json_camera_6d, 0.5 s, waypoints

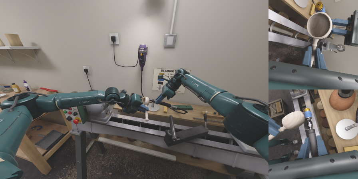R 148 74 577, -50 71 51, 30 -41 86, 20. L 62 113 502, 77 42 49, 64 -59 -49, 11. Base. Head 18 26. Camera 510, 0 -90 -43
{"right": {"position": [0.148, 0.074, 0.577], "rotation": [-0.814, -0.581, 0.011, 0.301, -0.406, 0.863], "gripper": 0.020}, "left": {"position": [0.062, 0.113, 0.502], "rotation": [-0.084, -0.690, 0.719, 0.636, -0.593, -0.494], "gripper": 0.011}, "base": [0.000, 0.000, 0.000], "head": [0.317, 0.448]}

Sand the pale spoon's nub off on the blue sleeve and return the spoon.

{"right": {"position": [0.148, 0.074, 0.575], "rotation": [-0.814, -0.581, 0.005, 0.295, -0.407, 0.864], "gripper": 0.000}, "left": {"position": [0.066, 0.106, 0.497], "rotation": [-0.144, -0.572, 0.808, 0.664, -0.661, -0.349], "gripper": 0.000}, "base": [0.000, 0.000, 0.000], "head": [0.317, 0.447]}
